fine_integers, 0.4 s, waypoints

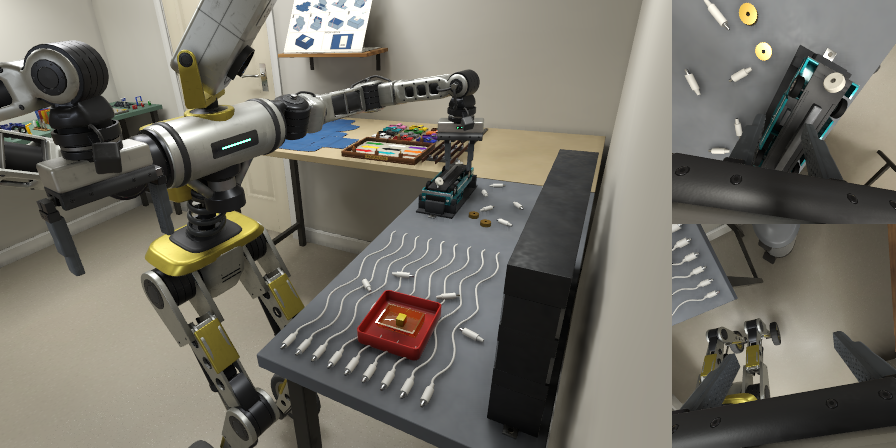R 296 -338 258, 0 0 -100, 0 -100 0, 110. L 369 509 115, 1 0 -100, -93 -36 -1, 43. Base. Camera 825 -531 510, -59 68 -45, 78 63 -7
29630,-33765,25834,31413,-16,8,11000,36908,50852,11512,-25911,17687,-56,4341,0,0,0

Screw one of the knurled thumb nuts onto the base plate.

29617,-33763,25837,31414,-15,2,11000,43741,46331,8720,-29253,11492,46,4321,-12,-7,-1
